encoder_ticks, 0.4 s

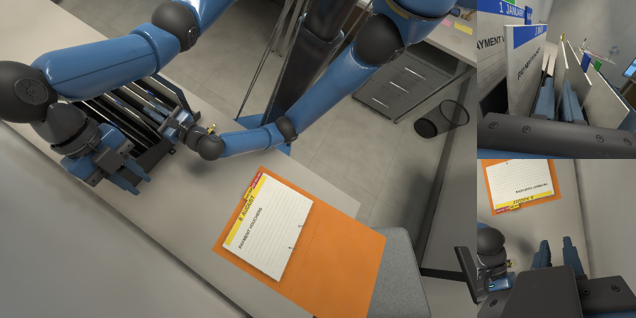R joints -15 82 31 32 -109 -75, 706 63 319, -10 49 -87, 98 19 -1, 22. L joints -19 19 98 74 -66 131, 547 -150 197, 17 -98 -5, -97 -18 17, 13. Torso joints 607. Base. Camera 681 260 760, -34 -19 -92, -69 71 11
1881,2985,2403,2408,810,1198,22,1834,2263,3158,2885,1297,3535,13,607,0,0,2048

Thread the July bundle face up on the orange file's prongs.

1881,2986,2402,2408,811,1198,22,1835,2263,3158,2886,1296,3535,0,607,0,0,2048
